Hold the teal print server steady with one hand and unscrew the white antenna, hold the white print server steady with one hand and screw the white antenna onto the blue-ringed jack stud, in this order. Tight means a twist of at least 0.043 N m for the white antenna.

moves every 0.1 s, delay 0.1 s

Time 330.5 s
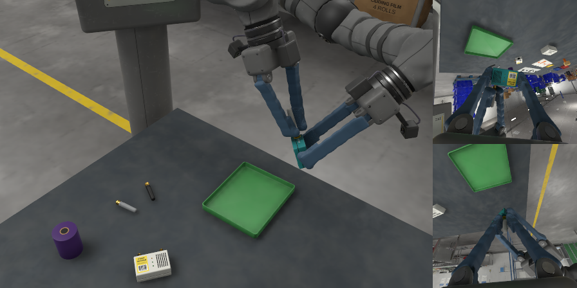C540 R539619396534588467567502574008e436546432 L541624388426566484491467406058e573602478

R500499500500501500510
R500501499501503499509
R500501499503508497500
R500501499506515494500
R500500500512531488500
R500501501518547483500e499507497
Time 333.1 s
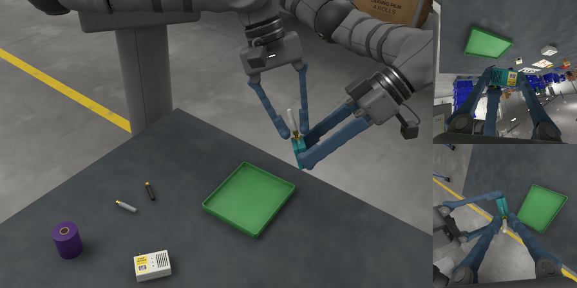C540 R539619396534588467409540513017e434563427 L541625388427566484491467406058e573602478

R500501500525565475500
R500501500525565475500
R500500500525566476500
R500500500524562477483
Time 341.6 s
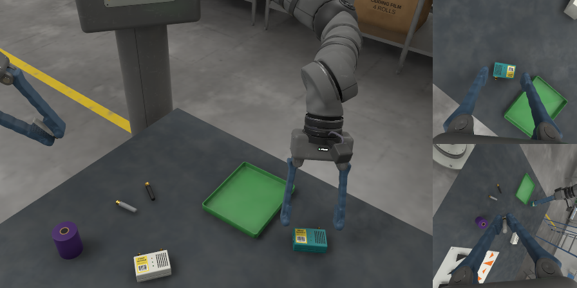C540 R438610383559580508579440510008e339561436 L547650372497592461400500509080e572602477

L472460509501497501500
L457469502501495501500e490479483
L445476496501493501500e482477476
L437481492501492501500e474476470
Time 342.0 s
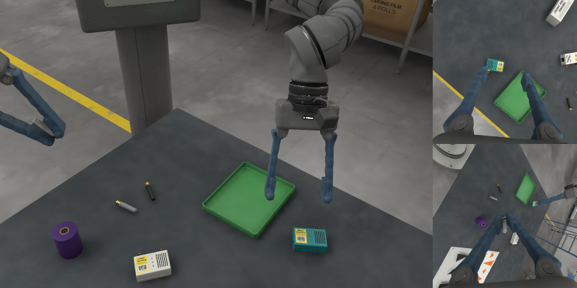C540 R438610383559580508580440510008e339561436 L537637375497592461400499505084e573595476

L433484489501491502500e468475467
L432488489501491501500e463476467
L431492489501491501500e458476467
L431496489500491500500e454479469
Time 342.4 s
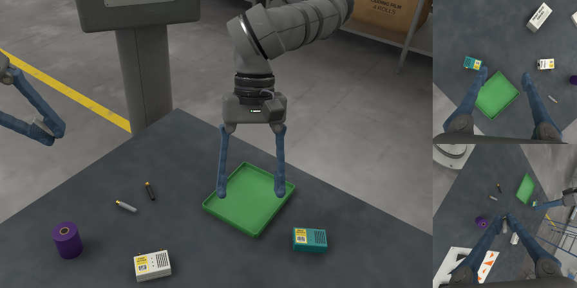C540 R438610383559580508580440510008e339561436 L515632371500592462400498495084e563587466

R500500500500500499500 L431500489500491500500e449480470
L432503488499491499500e445483472
L433506488499491499500e441484475
L439511488499492499500e441488479
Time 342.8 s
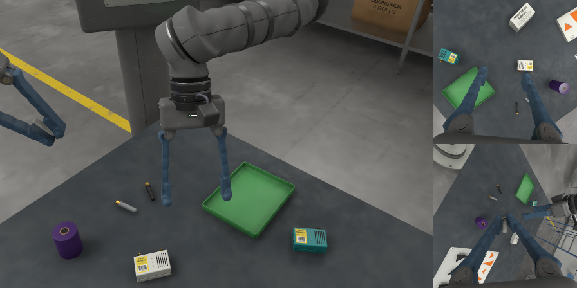C540 R438610383560580509579440510008e339561436 L492632368505592462401499484084e547580455

L448517487499492499500
L463525485499494499500
L476532484
L489536484
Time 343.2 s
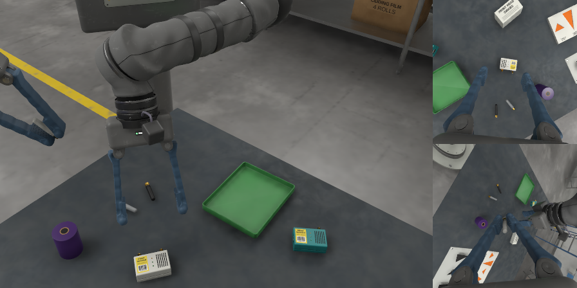C540 R438610383560580508579440510008e339561436 L475639363509592463403500475084e528578449

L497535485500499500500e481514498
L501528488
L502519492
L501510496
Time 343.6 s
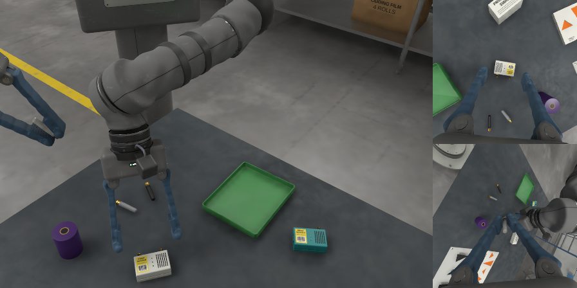C540 R438610383560580508579440510008e339561436 L474649358510592463403500474084e519583448

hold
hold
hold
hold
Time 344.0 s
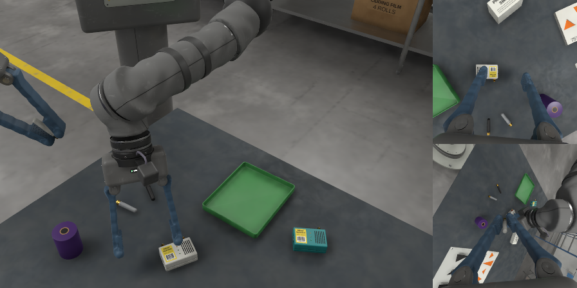C540 R438610383560580508579440510008e339561436 L474651358510592463403500474084e518585448

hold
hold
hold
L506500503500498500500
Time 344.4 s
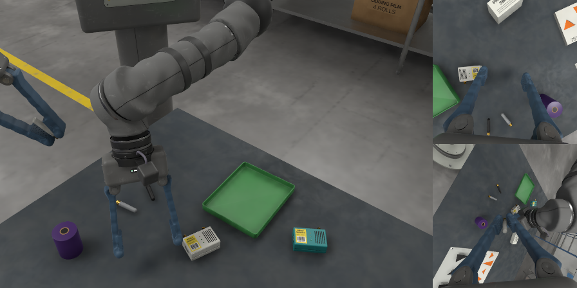C540 R438610383560580508579440510008e339561436 L474651358510592463403500474084e518585448

L513500507500496500500
L524499513499492500500
L531499518500489500500
L534501519500488500500
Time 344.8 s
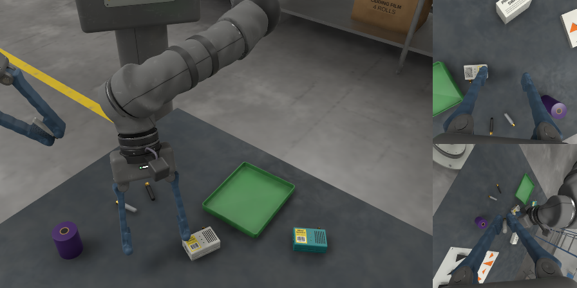C540 R438610383560580508579440510008e339561436 L479651360512592463405500469084e523584449

L531506515500489500500
L523514507501492500500
L515520499
L508523494
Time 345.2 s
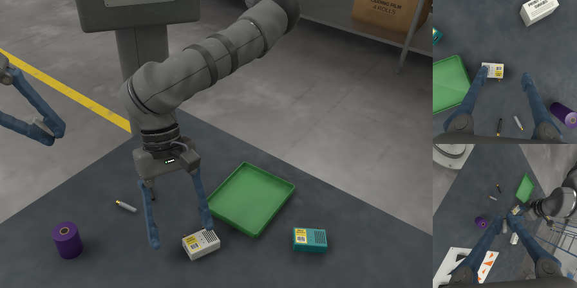C540 R438610383560580508579440510008e339561436 L489653365516592464409500458084e533585451

L505521493
L503517495
L503517496500500500461
hold
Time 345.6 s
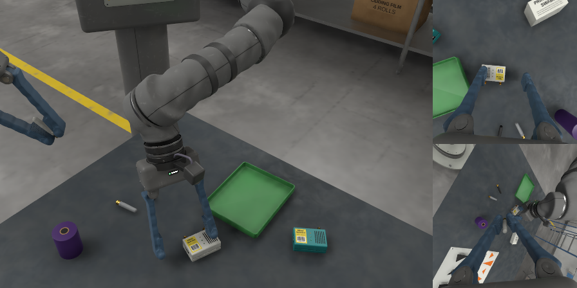C540 R438610384560580508579440510008e339561436 L490657363518592466410501457084e530587450

hold
hold
L497516499
hold
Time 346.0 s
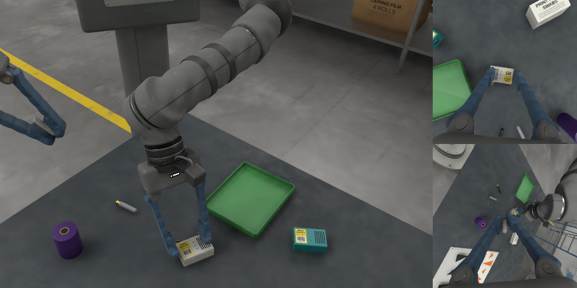C540 R438610384560580508579440510008e339561436 L492657362520592466410503457046e529586450

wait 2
L497504500
L497493501499500504537
L499488503
L503486506
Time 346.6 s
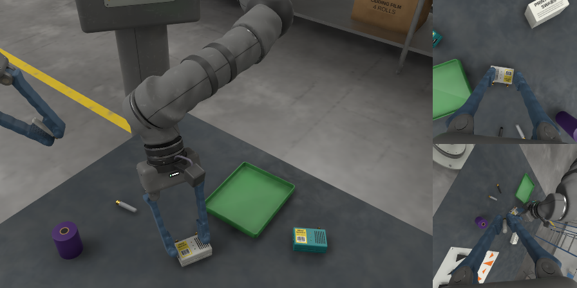C540 R438610383560580508579440510008e339561436 L491656362518592466410502457045e529586450

L505490508499499501500
R500500500 L505496509
hold
hold
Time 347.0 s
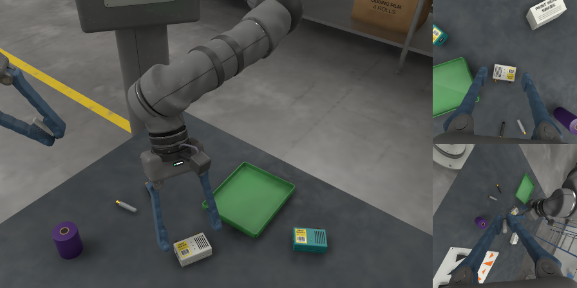C540 R438610383560580508579440510008e339561436 L492653365517592465410500456084e534584451

hold
hold
L500502499
L500505498
L500511496500499500500
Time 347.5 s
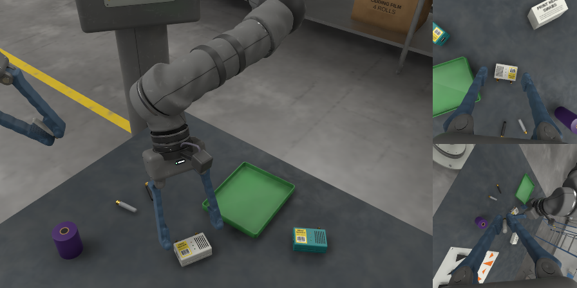C540 R438610383560580508579440510008e339561436 L493653365517592465410500456084e535584451

L501515495
L502517494
L502516495
L502512496
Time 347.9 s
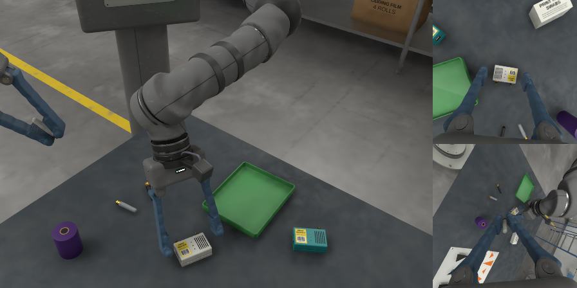C540 R438610383560580508579440510008e338561436 L493657364518592465411500455084e533587451

L501508497
L501504498
hold
hold
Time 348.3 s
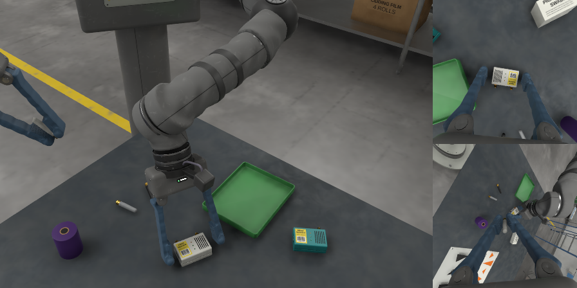C540 R438610383560580508579440510008e338561436 L493661363518592465411500455084e532589451

L500500500500500500461
hold
hold
hold
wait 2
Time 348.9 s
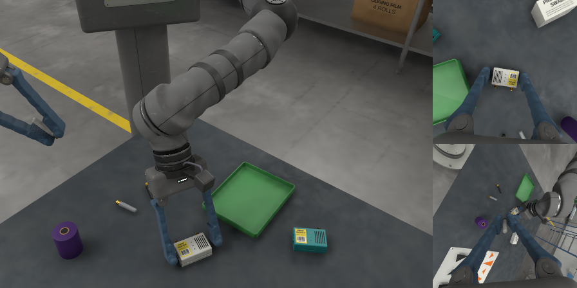C540 R438610383560580508579440510008e338561436 L493661363518592465411500455060e532589451

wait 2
L500496500
L500491500
L500482500
L499474501500500501500
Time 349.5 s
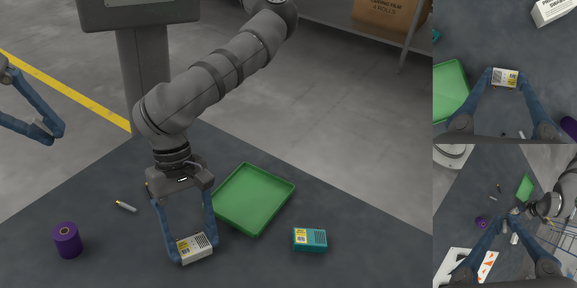C540 R438610383560580508579440510008e338561436 L493660363518592465411500455058e532588451

L498467502501498503500
L495465505503495506500
L491469510506491510500
L487476515508487514500
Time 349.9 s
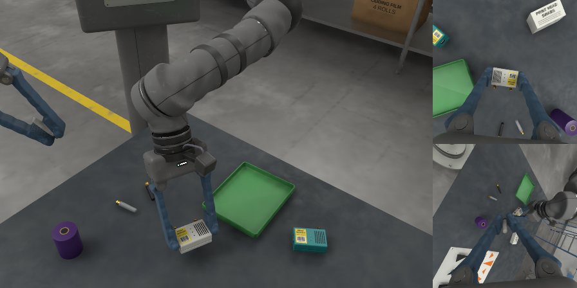C540 R438610383560580508579440510008e338561436 L493650363516593466411498453058e534583451

L483484519511483518500
L481490522513480521500
L478493524515478522500
R501500500 L478495525517477522500
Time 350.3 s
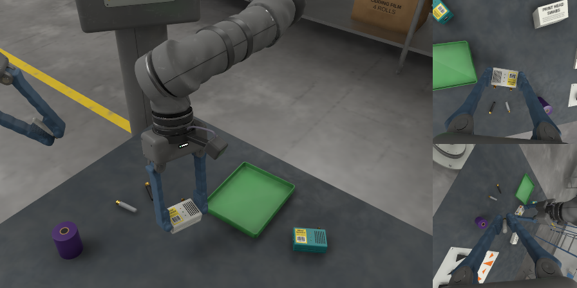C540 R438610383560580508579440510008e338561436 L488644369503598478422488438058e535581451

R503501500 L477495525519477521500
R506502500 L478495525520477520500
R511503501 L477494525521477518500
R516505501 L477494525523477517500
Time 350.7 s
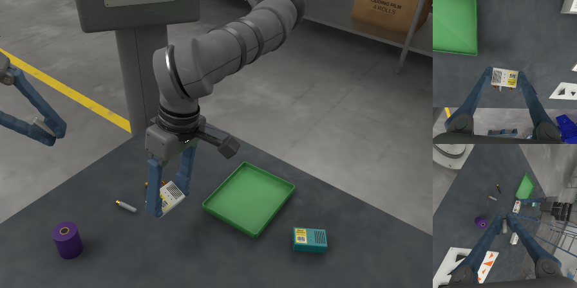C540 R438611383560580508579440510008e339561436 L480642377482598496445487417058e535584451

R522510502 L477494525524478515500
R526515502 L478494524524479514500
R528519503 L481494522522482512500
R526520503 L484495519520485510500
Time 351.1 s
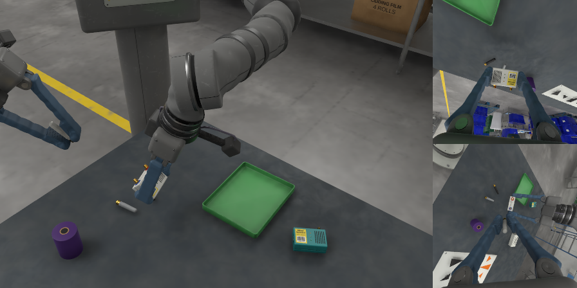C540 R445613384560580509579440510008e343562433 L473640386463592515470503405058e533587451

R522520503 L488496514515489507500
R517519502e511504493 L492498509511493505500
R512515502 L496499505
R508511501
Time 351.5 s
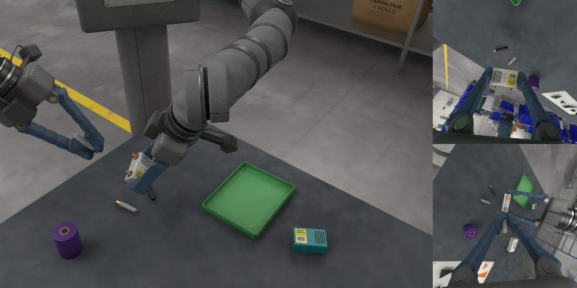C540 R453620385560580509579440510008e347564430 L468638391452584525483520403058e532590451

hold
L499500500500499500500
R501500500 L500500500
hold
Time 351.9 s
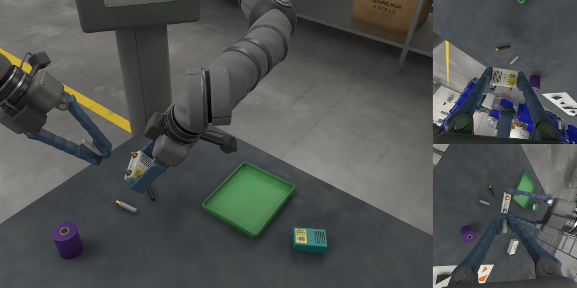C540 R455623385560580508579440510008e348564429 L468638391451583527484522404058e532590451

hold
hold
R502503500
R504506501
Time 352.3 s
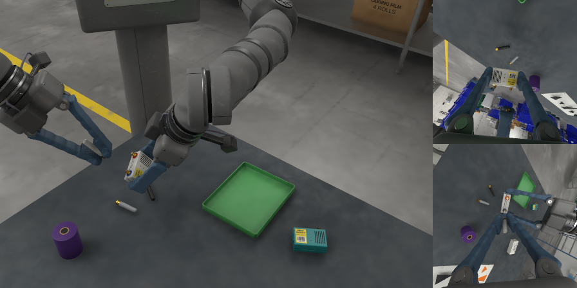C540 R455623385560580508579440510008e349564429 L468638391450583526485522404058e532590451

R508512501
R511516502
R513519502
R513519502
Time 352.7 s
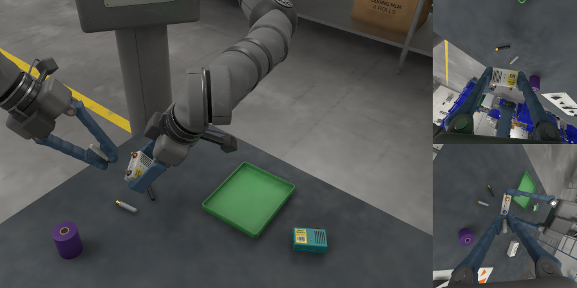C540 R457626385560580509579440510008e350566428 L468638391450583526485522404058e532590451

R512516502
R510513502
R507510501
R505508500
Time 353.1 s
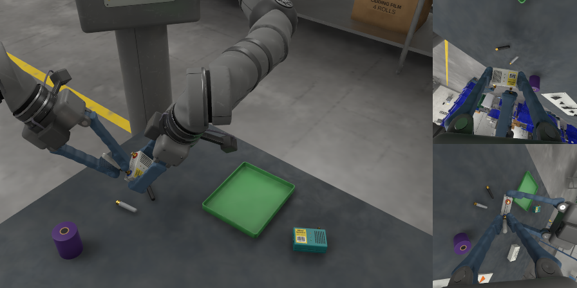C540 R461632386560580509579440510008e353568426 L468638391450583526485522404058e532590451

R503505500
R502503500
hold
R501502500
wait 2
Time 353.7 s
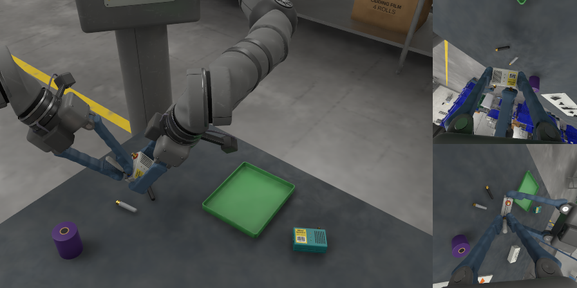C540 R462633386560580509579440510008e354569426 L468639391451583526485522404058e532590451

R501502500514520502500
R501502500529539504500
R501502500541555506500e503491499
R501502500545560507500
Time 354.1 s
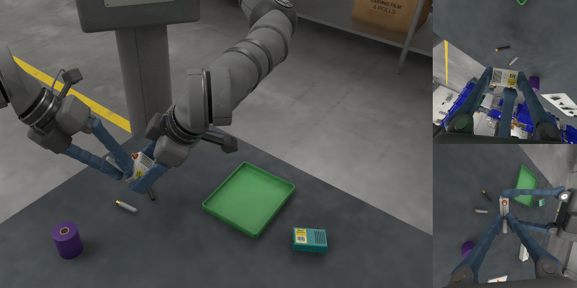C540 R462633386560580508579443479008e354569426 L468639391451583526485522404058e532590451

R501501500546561507500
R500501500546562507500
R500501500546562506500
R500502501546562506500e502490500
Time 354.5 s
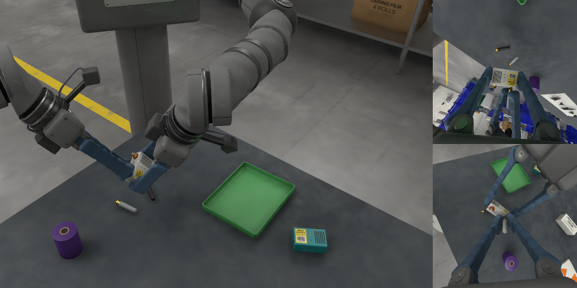C540 R463633386559580509542478412008e355566425 L468639391451583526485522404058e532590451

R501502501546562506500
R501502501546562507500
R501502501546562507500
R501502501546561507500
